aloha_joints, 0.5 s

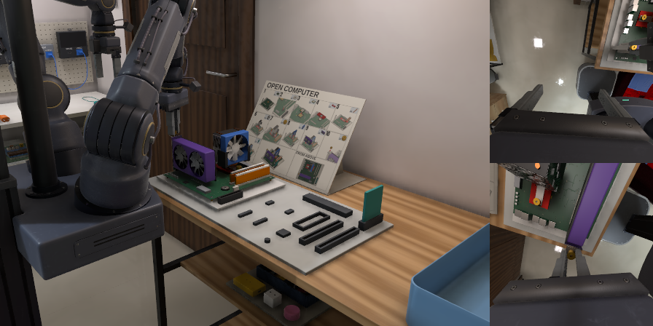R joints -41 58 6 78 -22 61 126, 416 153 921, 0 1 -100, -92 -40 0, 16. L joints -4 -8 -15 110 -23 76 -5, 315 348 1073, 0 0 -100, 0 -100 0, 110. Torso joints 511. Base. Camera -345 -1014 1315, 63 70 -34, 74 -67 0
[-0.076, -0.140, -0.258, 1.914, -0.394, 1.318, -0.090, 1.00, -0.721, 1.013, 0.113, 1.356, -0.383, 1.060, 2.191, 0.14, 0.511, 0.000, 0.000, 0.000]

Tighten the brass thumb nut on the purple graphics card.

[-0.076, -0.141, -0.258, 1.914, -0.394, 1.318, -0.090, 1.00, -0.717, 1.014, 0.115, 1.353, -0.385, 1.064, 2.180, 0.28, 0.511, 0.000, 0.000, 0.000]
